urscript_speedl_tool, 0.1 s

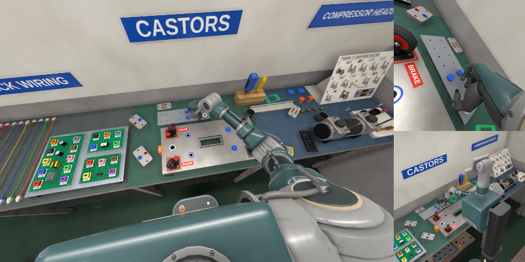R -14 656 484, -2 100 1, -69 -2 73, 21, tips 17 22 107, 17 73 108, 6 43 75, -10 40 66, -21 39 60. Base. Head -10 60. Camera 717, 1 87 49, 100 -1 0

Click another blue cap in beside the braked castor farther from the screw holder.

speedl(in_tool([0.045, 0.101, 0.108, 0.00, -0.01, -0.03]), a=5)
rq_move(199)
set_thumb([0.000, 0.000, 0.000])
set_index([0.000, 0.000, 0.000])
set_middle([0.000, 0.000, 0.000])
set_ring([0.000, 0.000, 0.000])
set_little([0.000, 0.000, 0.000])
set_base([0.000, 0.000, 0.00])
set_head([0.00, 0.00])
